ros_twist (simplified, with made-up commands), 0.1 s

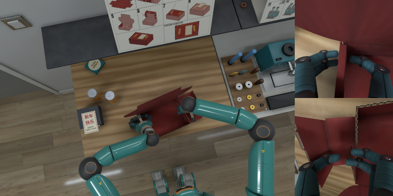R 555 -129 69, 5 -19 -98, -19 96 -19, 17, tips 0 -17 128, 12 23 129, -12 11 126. L 557 152 24, 55 20 -81, 26 -96 -7, 23, tips 0 21 130, 12 -20 131, -12 -20 131. Base. Camera 449 119 1193, 18 -3 -98, -20 -98 0

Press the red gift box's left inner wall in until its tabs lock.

right_twist: {linear: {x: 0.000, y: 0.000, z: 0.000}, angular: {x: 0.00, y: 0.00, z: 0.00}}
right_gripper: {position: 0.020}
right_thumb: {thumb_x: 0.000, thumb_y: 0.000, thumb_z: 0.000}
right_index: {index_x: 0.000, index_y: 0.000, index_z: 0.000}
right_middle: {middle_x: 0.000, middle_y: 0.000, middle_z: 0.000}
left_twist: {linear: {x: -0.002, y: 0.006, z: -0.025}, angular: {x: -0.07, y: -0.06, z: -0.06}}
left_gripper: {position: 0.015}
left_thumb: {thumb_x: 0.000, thumb_y: 0.000, thumb_z: 0.000}
left_index: {index_x: 0.000, index_y: 0.000, index_z: 0.000}
left_middle: {middle_x: 0.000, middle_y: 0.000, middle_z: 0.000}
cmd_vel: {linear: {x: 0.000, y: 0.000}, angular: {z: 0.00}}
